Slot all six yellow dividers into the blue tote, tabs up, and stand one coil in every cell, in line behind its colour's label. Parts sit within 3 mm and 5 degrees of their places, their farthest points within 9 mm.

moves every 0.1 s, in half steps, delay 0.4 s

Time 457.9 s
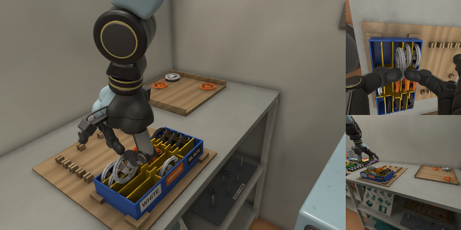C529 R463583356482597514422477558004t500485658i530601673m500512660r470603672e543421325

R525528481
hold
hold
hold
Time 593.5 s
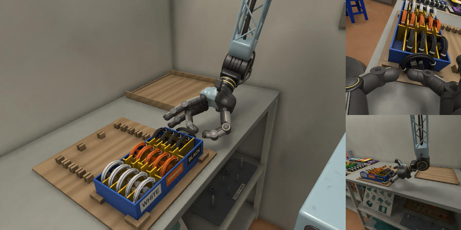C529 R509606405451556433414480547013t500480658i530614666m500517660r470612666e564459415

R487480501526470508500i500502498
R487480498527468507500
R485478497529468508500
R485480497529470508500i500504496e483464454
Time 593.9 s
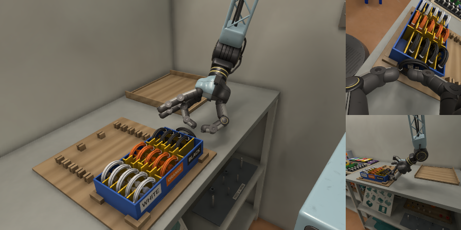C529 R507602405462566435408469522013t500481658i530624658m500517660r470624657e561452408

R487482498526470508500i500505496
R485484497526468508500
R485484494527468507500i500504496
R485484494527470507500i500501499
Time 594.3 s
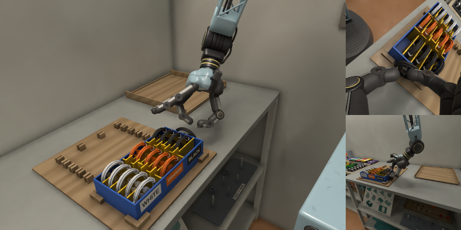C529 R505598405472576441408461495013t500481658i530620661m500517660r470625657e559445399

R485486494527470507500
R486490495526470508500
R487490494528470509500
R489492492529470508500
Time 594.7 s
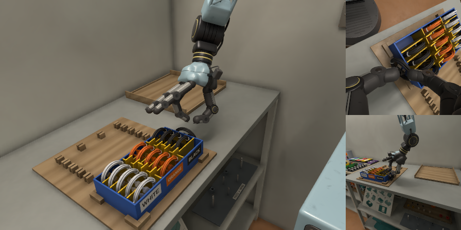C529 R502595405479585451414460468013t500481658i530624657m500517660r470624657e557439391

R489492492529468508500
R491496492527470507500
R495496494524474507500
R495498494518480505500
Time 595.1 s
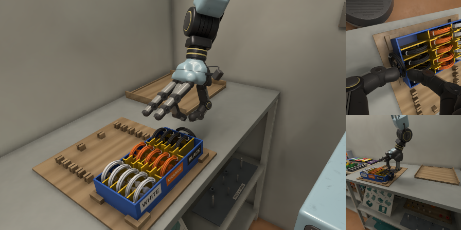C529 R499593404483592464426464443013t500481658i530624657m500517660r470624657e557434383

R495498497512486504500
hold
hold
R502498501500500500500
